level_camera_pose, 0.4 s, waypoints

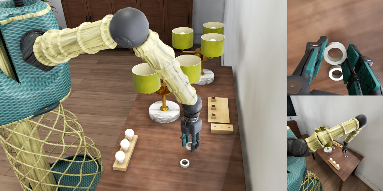R 154 877 937, 0 100 1, 69 0 -73, 38. Base. Camera 937, -4 53 84, 100 7 0
R539719484500600501569500427038 B500500500

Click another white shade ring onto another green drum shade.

R533690506500600500569500427028
